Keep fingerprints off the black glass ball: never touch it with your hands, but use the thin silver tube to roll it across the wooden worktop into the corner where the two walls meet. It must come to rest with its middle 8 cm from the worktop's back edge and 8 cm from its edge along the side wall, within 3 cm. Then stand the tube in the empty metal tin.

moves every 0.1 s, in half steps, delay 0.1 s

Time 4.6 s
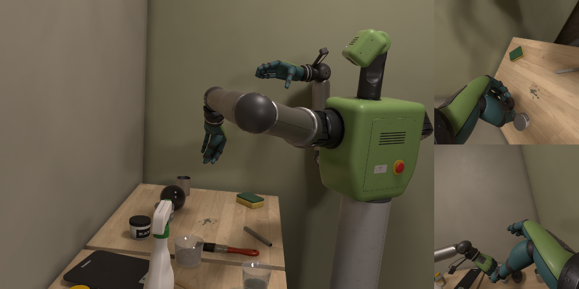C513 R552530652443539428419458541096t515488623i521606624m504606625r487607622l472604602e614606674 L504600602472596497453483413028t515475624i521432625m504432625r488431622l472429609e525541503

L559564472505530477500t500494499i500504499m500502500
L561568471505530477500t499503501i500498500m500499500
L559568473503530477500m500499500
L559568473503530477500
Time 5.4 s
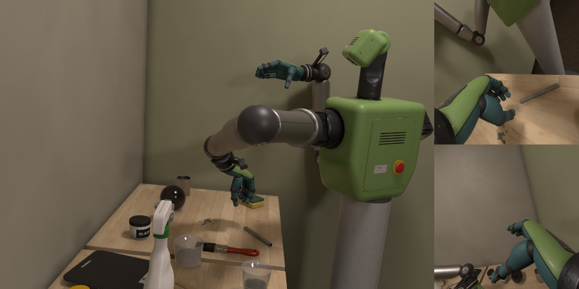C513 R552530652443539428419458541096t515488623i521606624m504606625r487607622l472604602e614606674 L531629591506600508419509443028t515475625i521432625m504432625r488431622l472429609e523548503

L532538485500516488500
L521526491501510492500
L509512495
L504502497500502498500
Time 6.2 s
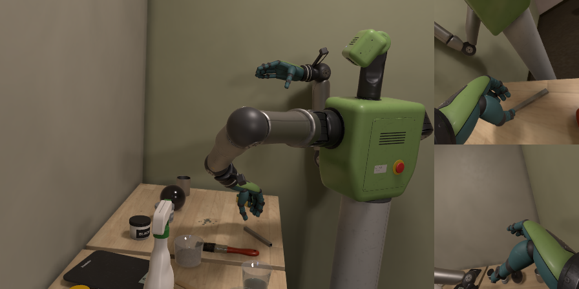C513 R552530652443539428419458541096t515488623i521606624m504606625r487607622l472604602e614606674 L536635589514599508415516450028t515475625i521432625m504432625r488431622l472429609e519549505

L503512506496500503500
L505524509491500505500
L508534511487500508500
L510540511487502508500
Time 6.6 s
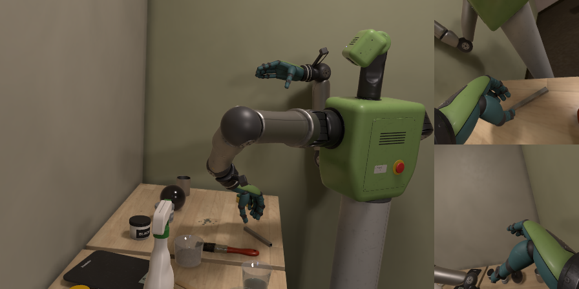C513 R552530652443539428419458541096t515488623i521606624m504606625r487607622l472604602e614606674 L537640590510600501414509450028t515475625i521432625m504432625r488431622l472429609e513550510

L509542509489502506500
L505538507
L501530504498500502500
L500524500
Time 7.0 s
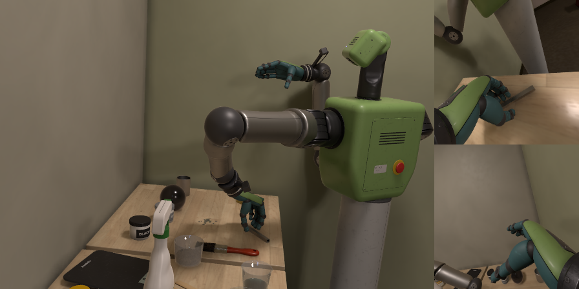C513 R552530652443539428419458541096t515488623i521606624m504606625r487607622l472604602e614606674 L539648592507600496414504450028t515475625i521432625m504432625r488431622l472429609e506552517

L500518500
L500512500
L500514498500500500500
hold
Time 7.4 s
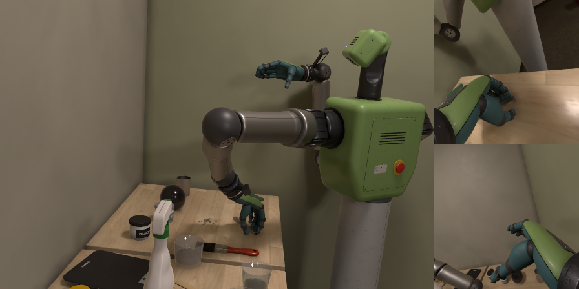C513 R553530652443539428419458541096t515488623i521606624m504606625r487607622l472604602e614606674 L539650592506600496414503450028t515475624i521432625m504432625r488431622l472429609e505552518

hold
L500510502
L501506506
L498500516
L496496527
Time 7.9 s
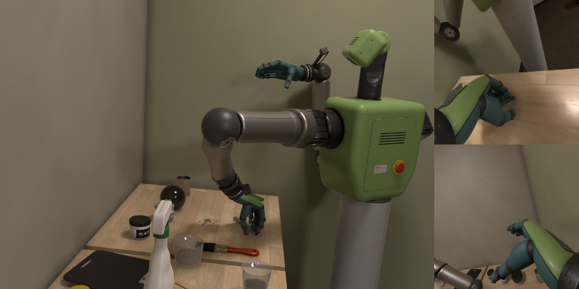C513 R553530652443539428419458541096t515488623i521606624m504606625r487607622l472604602e614606674 L539650592506600495414502450029t516475624i521432625m504432625r488431622l472429609e504553519

L491492536
L486490540500502498500
L484496541
L483504537
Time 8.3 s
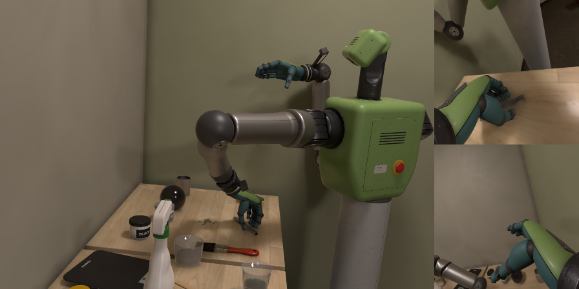C513 R553530652443539428419458541096t515488623i521606624m504606625r487607622l472604602e614606674 L536648600507600495413503451028t515475625i521432625m504432625r488431622l472429609e499556524

L488508526
L490508518
L493508511
L497508505
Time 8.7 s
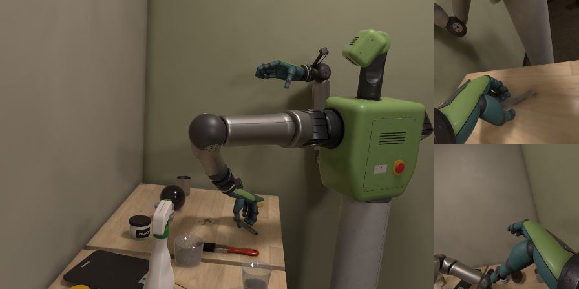C513 R553530652443539428419458541096t515488623i521606624m504606625r487607622l472604602e614606674 L534649606507600495413504451028t516475625i521432625m504432625r488431622l472429609e497558528

L498508502
Lt497500500
L498508500502502500500t496500500
hold
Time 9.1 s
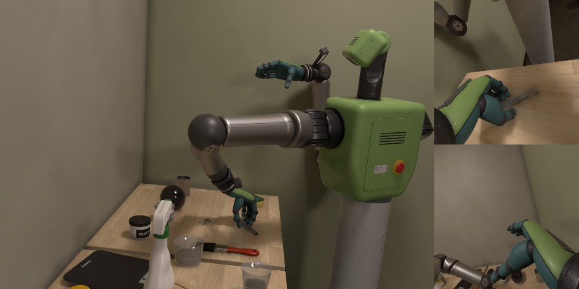C513 R553530652443539428419458541096t515488623i521606624m504606625r487607622l472604602e614606674 L534650606506600495413503450028t518474624i521432625m504432625r488431622l472429609e496558529

Lt495501500
L500506502t495501500
L497500507
L493494511500504500500
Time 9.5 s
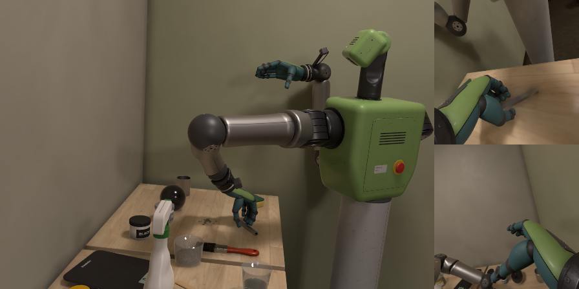C513 R553530652443539428419458541096t515488623i521606624m504606625r487607622l472604602e614606674 L533649607506600496413503451028t514474624i521432625m504432625r488431622l472429609e496559529

L489494520500506500500t498501500
L486498526500506500500t502500500
L489506522
L494510513
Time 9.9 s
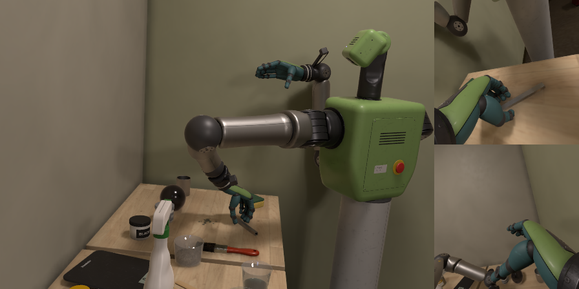C513 R552530652443539428419458541096t515488623i521606624m504606625r487607622l472604602e614606674 L531649611506600495411503454028t514475624i521432625m504432625r488431622l472429609e494561533

L497508505t501500500
hold
L500506500
hold
Lt499499500i500502500m500502500r500503500l500503500
L500504500t499496500i500504500m500504500r500505500l500505500
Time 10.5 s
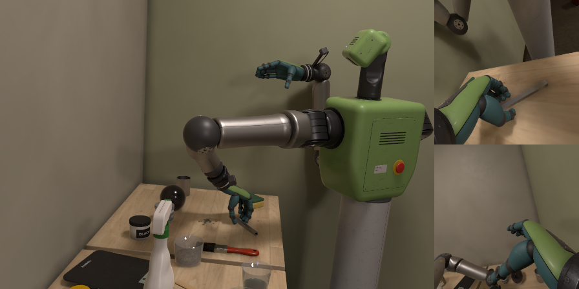C513 R553530652443539428419458541096t515488623i521606624m504606625r487607622l472604602e614606674 L530650612505600495411503454027t516475624i521432625m504432625r488432622l472430610e493561534

L500502500r500505500l500505500
Li500504500m500504500r500505500l500506500
Lt499496500i500504500m500504500r500505500l500506500
Lt499496500i500504500m500504500r500505500l500506500
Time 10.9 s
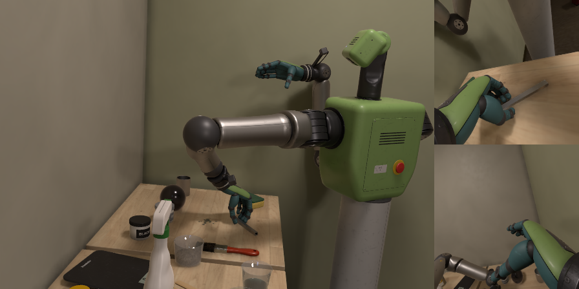C513 R553530652443539428419458541096t515488623i521606624m504606625r487607622l472604602e614606674 L530650612506600495411503454019t516472624i521437625m504438625r488439622l472437610e493561534

Lt499495500i500504500m500504500r500505500l500505500
Lt500495500i500504500m500504500
Lt500495500i500504500m500504500
Lt500494500i500503500
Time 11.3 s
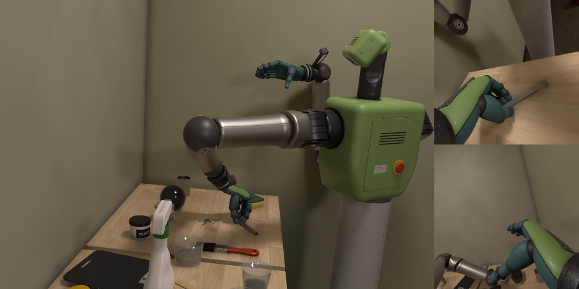C513 R553530652443539428419458541096t515488623i521606624m504606625r487607622l472604602e614606674 L530650612505600495411503454011t515468625i521442625m504443625r488444622l472442610e493561534

L500502498t500497499i500501500m499500500
L498496498502498498500t501485495i500506498m500503499r500504500l500504500
L496486499504494499500t502475490i499512495m500506497
L492474497507488503500t502474489i499514494m501507496r500505498
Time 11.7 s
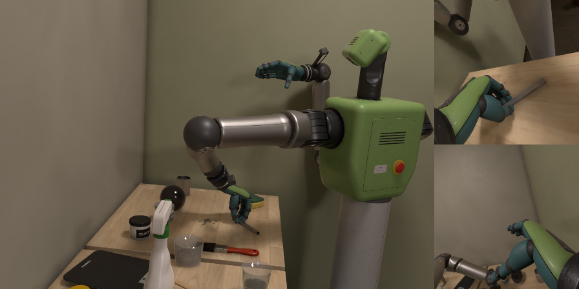C513 R552530652443539428419458541096t515488623i521606624m504606625r487607622l472604602e614606674 L530648612506600496412504453006t516464624i521443625m504444625r487445622l472445610e494560532

L487468496507480505500t502476490i499515494m501508497r501505498e528488454
L481466495509472505500t501477491m501507497
L477466495511468507500t501478491r500502499
L475470495511468508500t500479492i499514495m500505498
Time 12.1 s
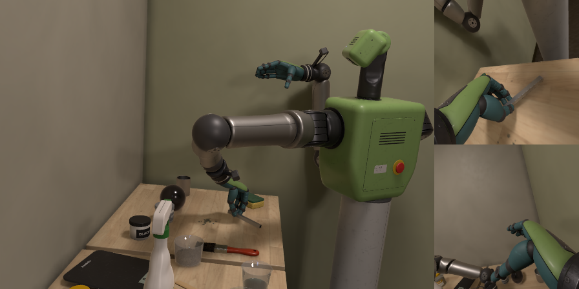C513 R552530652443539428419458541096t515488623i521606624m504606625r487607622l472604602e614606674 L526641611502600504423504437005t517464624i521443625m505445625r488447621l472446610e502557521

L471472496511466508500t500481493i499512496
L467474495511466508500t499483494m500504498
L465474493512466510500t499485495i500510496r501501500
L463476493510466511500t499486495i500509496
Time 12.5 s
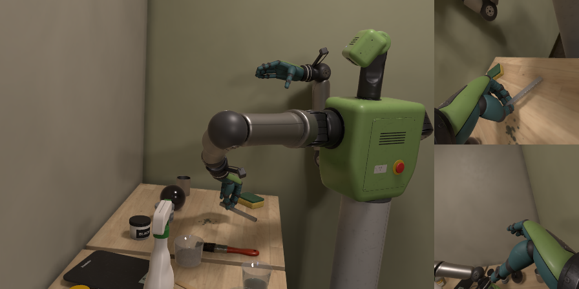C513 R552530652443539428419458541096t515488623i521606624m504606625r487607622l472604602e614606674 L518635610493599512441505420006t516465624i520443626m504445625r487447621l472446610e511552511

L461476495508466511500t499487496m500503499
L459478496508466511500
L459478496508466513500t499485495i500510496m500504498e529482480
L457480496506466513500e526486484
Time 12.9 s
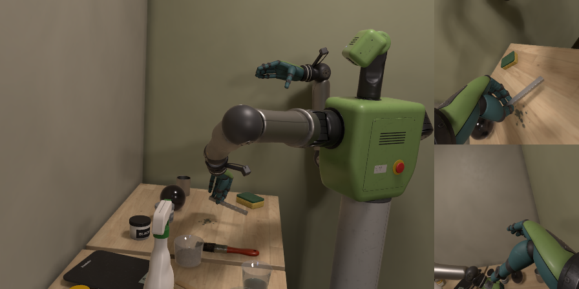C513 R552530652443539428419458541096t515488623i521606624m504606625r487607622l472604602e614606674 L509630610481597514463506407006t516465624i520443625m504445625r488447622l472446610e518548506

L455482496506466513500e522494485
L455486496506466513500e522514483
L455486498504466514500
L455488498502466514500
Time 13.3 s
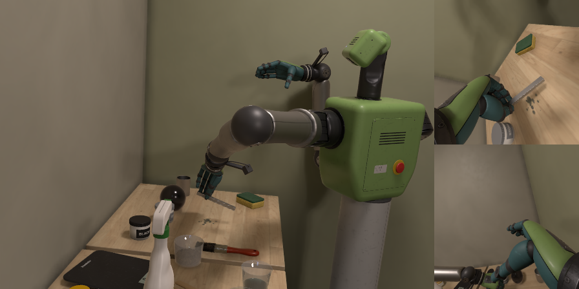C513 R553530652443539428419458541096t515488623i521606624m504606625r487607622l472604602e614606674 L499627609468594511487507401006t516465624i521443625m504445625r488447622l472446610e523550503

L455490498502464514500
L458492500502464514500
L458494502502464514500
L458496504500466514500
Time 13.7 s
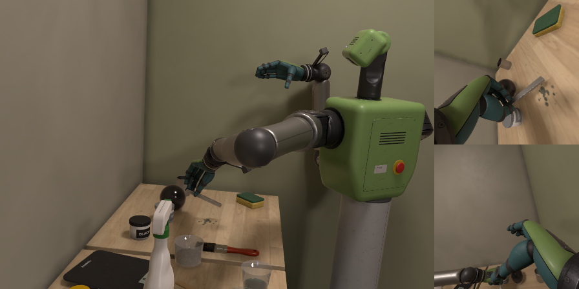C513 R552530652443539428419458541096t515488623i521606624m504606625r487607622l472604602e614606674 L489625609457590502513508401006t516465624i521443625m504445625r488447622l472446610e524563501

L460498504498466514500e475548520
L462502505498466514500
L467504507496466515500
L469508508494466515500
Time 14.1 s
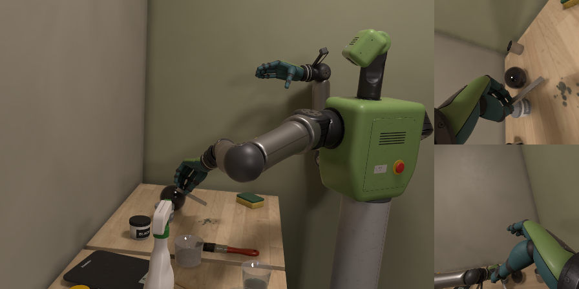C513 R552530652443539428419458541096t515488623i521606624m504606625r487607622l472604602e614606674 L480625609449585489536509407006t516465624i521443625m504445625r488447622l472446610e516571507

L471510510496466515500t498484494
L473512510496468513500e432476564
L477514509495474511500e435466568
L485514508495482507500e451474555
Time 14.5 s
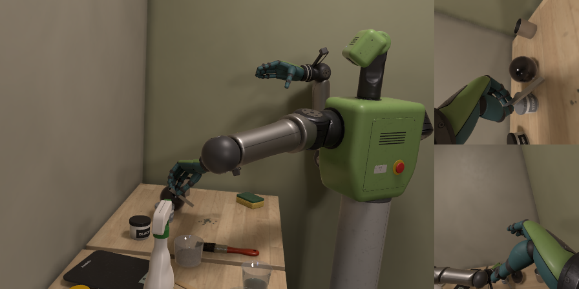C513 R552530652443539428419458541096t515488623i521606624m504606625r487607622l472604602e614606674 L474627611445579474556511418006t516465624i521443625m504445625r488447622l472446610e503567520

L491510507497488505500t499483494i500510496r500502499e469486539
Le485494520
hold
L500500500
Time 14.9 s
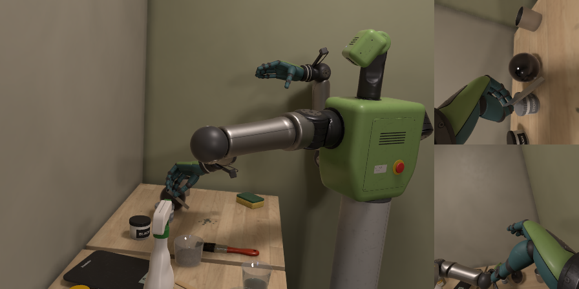C513 R552530652443539428419458541096t515488623i521606624m504606625r487607622l472604602e614606674 L473628611445578470560512421006t516465624i522444625m504445625r488446622l472446610e498565526

hold
Lt500479492i499512496m501505498r500503499
L501502504500496500500t502467484i498518492m501509496r500505498
L499504510498494502500t502464482i498520491m501510495r501505498
L496506517498492502500t502464482i499522490r501505498l500501500
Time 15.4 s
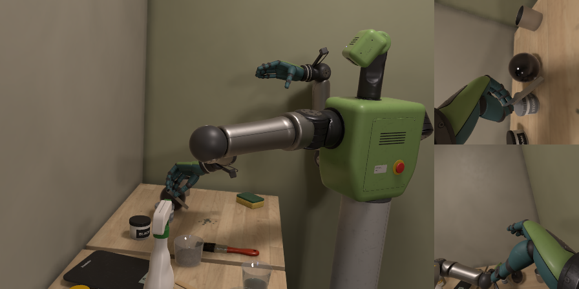C513 R552530652443539428419458541096t515488623i521606624m504606625r487607622l472604602e614606674 L473629612445577468561512422005t516464624i519443625m505445625r487448621l472446610e497565528

L495508521498490502500m500510495
L493506521498492502500i500523489
L491504521498494502500
L487502520500498500500
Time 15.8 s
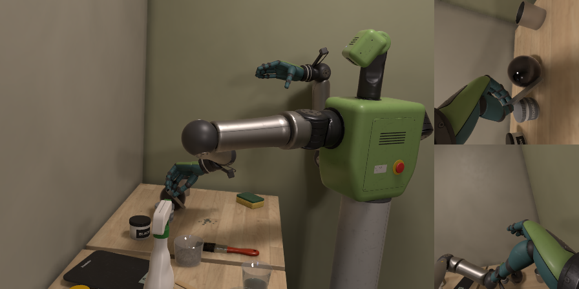C513 R552530652443539428419458541096t515488623i521606624m504606625r487607622l472604602e614606674 L471630617446576464566512426005t516464624i522444625m504445625r487447622l472447610e491563538

L484502518502502498500t502464481i498521490r501506497
L480500517503504495500
L478500515505506495500
L476502516507508493500
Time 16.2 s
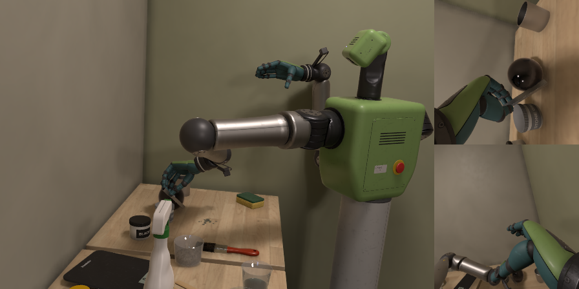C513 R552530652443539428419458541096t515488623i521606624m504606625r487607622l472604602e614606674 L468630621447578467564511424005t515465624i521445625m504445625r487446622l472447610e491563539

L476504514507510493500
L476504514509510493500
L476504516511510490500
L474504516511510490500
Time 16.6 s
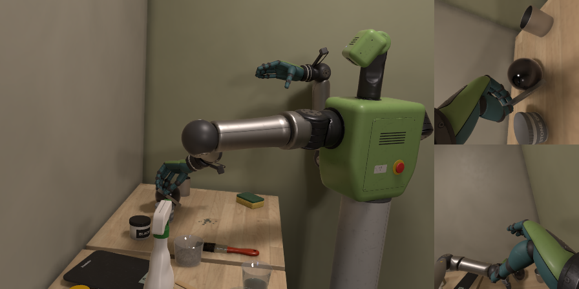C513 R553530652443539428419458541096t515488623i521606624m504606625r487607622l472604602e614606674 L463632624450583476559512420005t514465624i521445625m504445625r487446622l472447610e493564535

L474506516513510490500
L474508516513510490500
L474508518513512490500t504463481r501506497
L476508519512512488500
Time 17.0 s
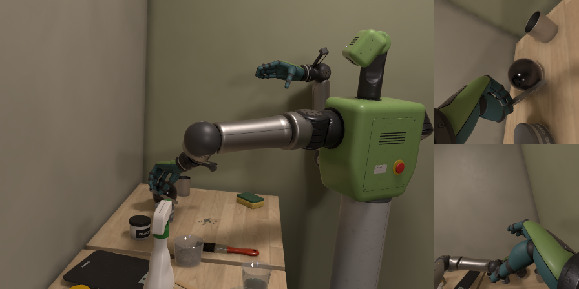C513 R553530652443539428419458541096t515488623i521606624m504606625r487607622l472604602e614606674 L457633628456589487553514416005t515465624i521445625m504445625r487446622l472447610e494564532

L476508518510510488500
L480506515509508491500
L484506514507508493500
L489504510505506495500
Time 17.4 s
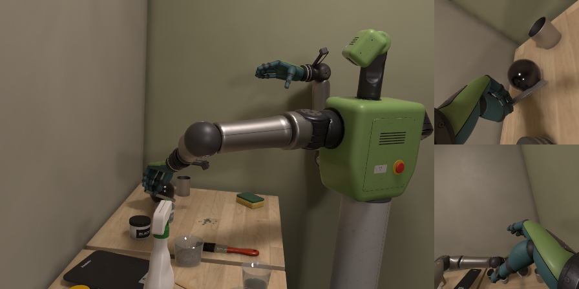C513 R552530652443539428419458541096t515488623i521606624m504606625r487607622l472604602e614606674 L453635632462592496548516414005t515465624i521445625m504445625r488446622l472447610e494564533

L493502505
L496500503502500500500
L498500502502500500500
hold
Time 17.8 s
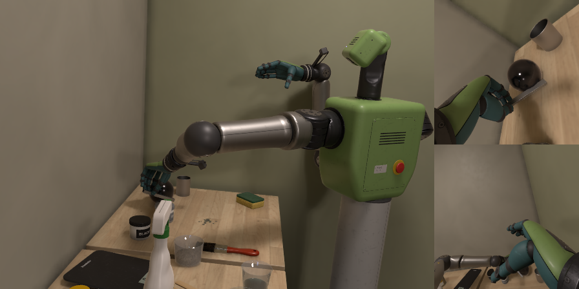C513 R552530652443539428419458541096t515488623i521606624m504606625r487607622l472604602e614606674 L452635633463593498547517413005t515465624i521445625m504445625r488446622l472447610e494564533

hold
hold
L498500502500502500500
L495500505498504500500
L489500510498506500500
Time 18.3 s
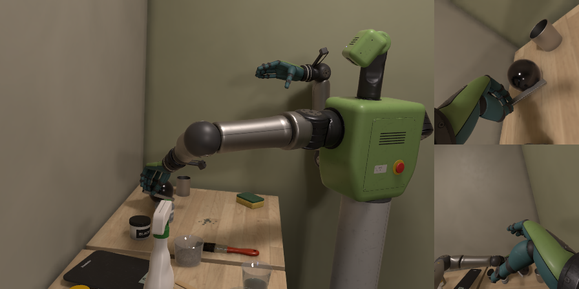C513 R552530652443539428419458541096t515488623i521606624m504606625r487607622l472604602e614606674 L452635633463593498546516412005t515465624i521445625m504445625r488446622l472447610e494564533

L486498514500508500500
L482498519498510500500t505463481
L481498521498512502500
L481498523498514502500
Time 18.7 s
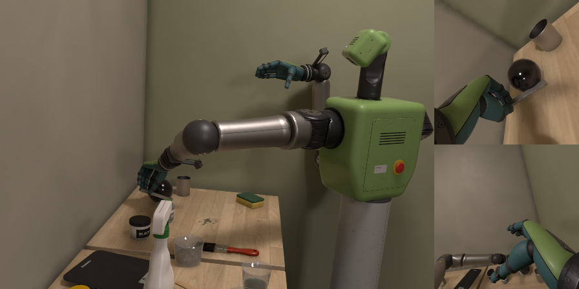C513 R552530652443539428419458541096t515488623i521606624m504606625r487607622l472604602e614606674 L448635637462593499538515409005t515465624i521445625m504445625r487445622l472447610e492563536

L481498525498514500500
L480498529500514500500
L480498533500514500500
L481498535500514500500
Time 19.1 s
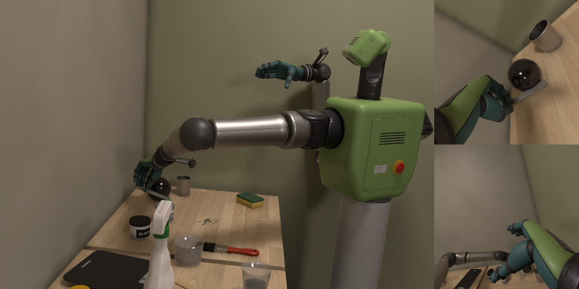C513 R552530652443539428419458541096t515488623i521606624m504606625r487607622l472604602e614606674 L444635643462593502528514405005t515465624i521445625m504445625r487445622l472447610e490562542

L483498539500512500500
L488498540
L490498542
L492500542502496500500
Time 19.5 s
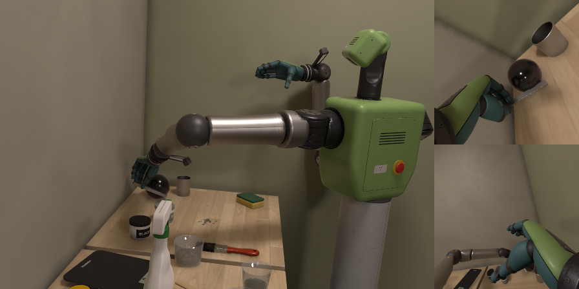C513 R552530652443539428419458541096t515488623i521606624m504606625r487607622l472604602e614606674 L441635651462593504522514403005t515465624i521445625m504445625r487445622l472447610e487562550

L494500543502490500500
L498500541500484500500
L500498540500478502500
L501498534500474502500
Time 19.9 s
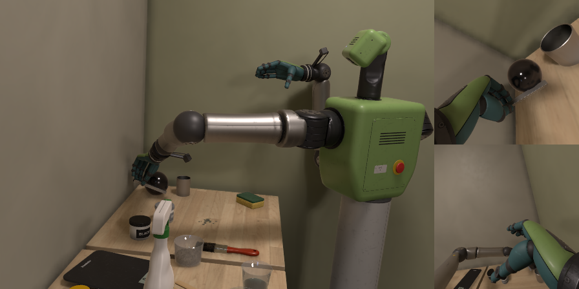C513 R552530652443539428419458541096t515488623i521606624m504606625r487607622l472604602e614606674 L441635660462593501532514406005t515465624i521445625m504445625r487445622l472447610e484562559

L502498526500476500500
L503500518500482500500
L501500510500488502500
Lt506463481i499519491
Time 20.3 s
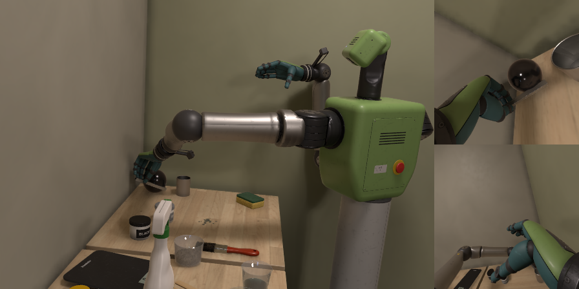C513 R552530652443539428419458541096t515488623i521606624m504606625r487607622l472604602e614606674 L441635664462592495544514411005t515465624i521445625m504445625r487445622l472447610e483562565

L498500502502498500500
hold
hold
L502500498
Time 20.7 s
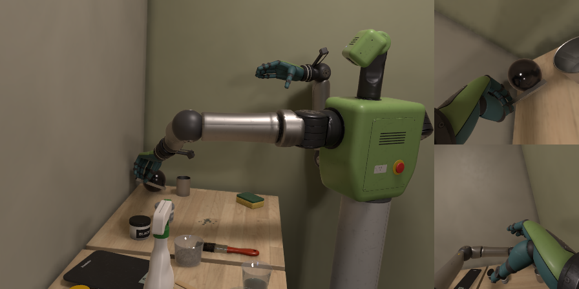C513 R552530652443539428419458541096t515488623i521606624m504606625r487607622l472604602e614606674 L441635665462592496545515412005t515465624i522445625m504445625r488446622l472447610e483562566

L503500493
L505500489
L508498485
L511496480
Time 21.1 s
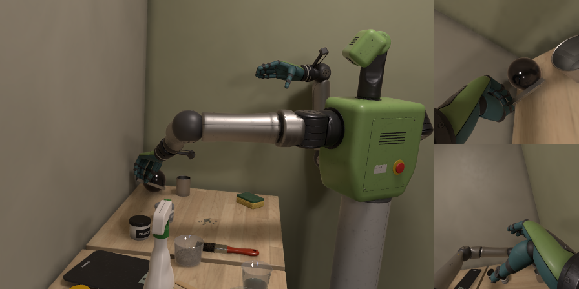C513 R552530652443539428419458541096t515488623i521606624m504606625r487607622l472604602e614606674 L442635662462592496545515412005t517464624i522444625m504446625r488447621l472447610e484562563

L513490480498500500500
L516476484494502503500i498521489r500503499
L519462489493504507500
L522450497490506512500e503484490
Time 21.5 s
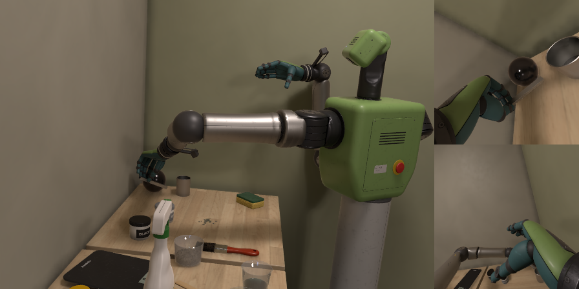C513 R552530652443539428419458541096t515488623i521606624m504606625r487607622l472604602e614606674 L445630659460591494544513411004t517464624i520443625m504446625r488448621l472447610e485561558

L527444506484510516500
L533442518481512521500
L538446523479514523500t503465482i499523489r501503499
L538450529481514525500
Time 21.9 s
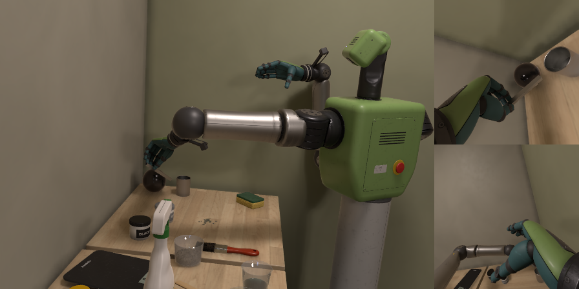C513 R552530652443539428419458541096t515488623i521606624m504606625r487607622l472604602e614606674 L452617661445583487534507406004t517464624i521443625m504446625r488448621l472447610e484558561

L541454533481514525500
L544458536482514527500
L542466539482514527500e497478553
L540472537482514527500
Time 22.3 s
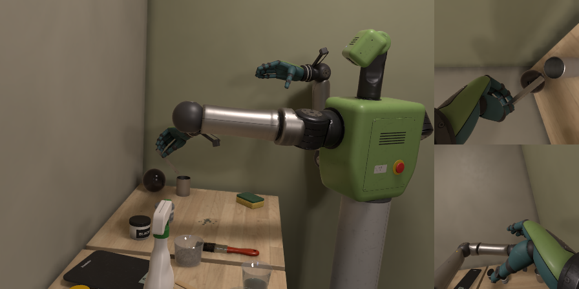C513 R552530652443539428419458541096t515488623i521606624m504606625r487607622l472604602e614606674 L460608668429568483523500403005t517464624i523444625m504446625r488448621l472447610e483555571

L537478535484514527500
L532488530484514527500
L528496526484514527500t501465482r500504498
L523502521488512526500
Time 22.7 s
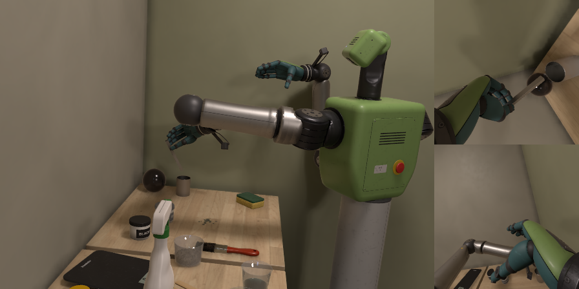C513 R552530652443539428419458541096t515488623i521606624m504606625r487607622l472604602e614606674 L467604675415550484514491401005t517464624i523444625m504446625r488448621l472447610e483553581

L516508516489510522500
L510510511492506515500
L505508505495504511500
hold
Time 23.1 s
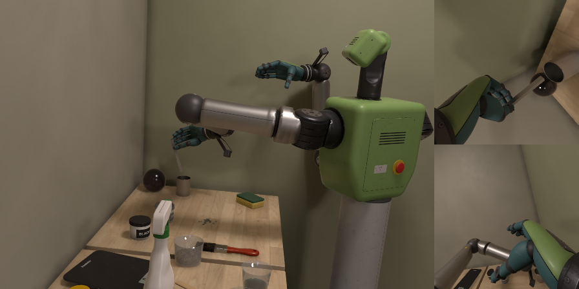C513 R552530652443539428419458541096t515488623i521606624m504606625r487607622l472604602e614606674 L469605678408538486510487401005t517464624i523444625m504446625r487448621l472447610e484553586

hold
L500500500
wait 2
L502504500498500500500
L502510500
L506518499498500502500e501500510
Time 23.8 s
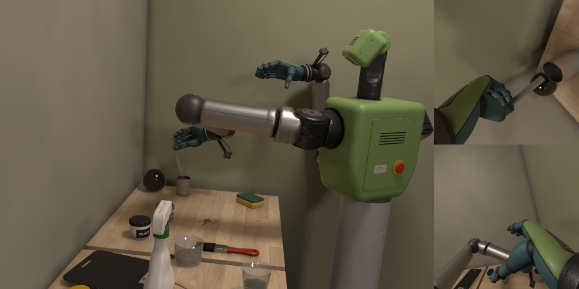C513 R552530652443539428419458541096t515488623i521606624m504606625r487607622l472604602e614606674 L469605678408537486509486401005t517464624i523444625m504446625r487448621l472447610e484554587

L508526499499502504500e502502514
L510536501
L512544500498500502500
L512546500
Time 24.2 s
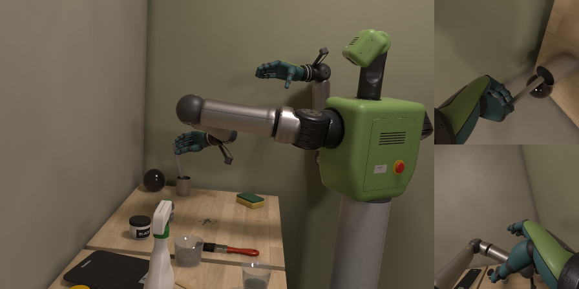C513 R552530652443539428419458541096t515488623i521606624m504606625r487607622l472604602e614606674 L471612678407535486509486401005t517464624i523444625m504446625r487448621l472447610e484556590

L514548500
L512544502t500465482
L510538503
L506530501
